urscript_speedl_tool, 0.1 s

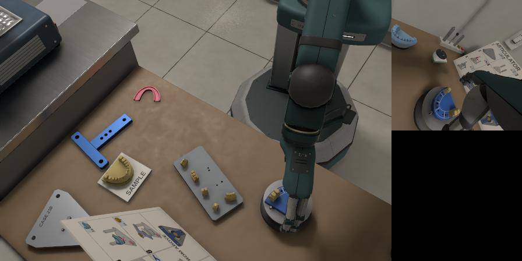R 126 704 268, -10 99 1, -15 0 -99, 96, tips 15 -28 114, 21 119 116, 4 120 118. Camera 797, -8 85 52, 100 9 0

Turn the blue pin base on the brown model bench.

speedl(in_tool([0.015, 0.002, 0.127, 0.00, 0.00, 0.00]), a=5)
rq_move(0)
set_thumb([0.002, -0.029, -0.010])
set_index([-0.001, -0.020, 0.013])
set_middle([0.000, 0.000, 0.000])
